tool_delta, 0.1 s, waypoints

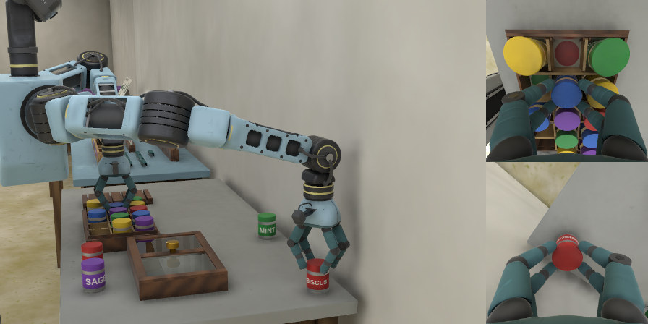R 144 441 1203, 0 100 0, -83 0 56, 30, tips 19 -22 131, 19 24 131, -19 25 131, -19 -24 131. L -348 432 1649, 0 100 0, 96 0 27, 31, tips 19 23 130, 19 -24 131, -19 -24 130, -19 23 131. Base. Camera 502, 0 19 98, 100 1 0

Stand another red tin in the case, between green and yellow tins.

R500500500500500500494t500502500i500498500m500498500r500504500 L505501479500500499511t500507500i500496500m500494500r500507500 B500500500
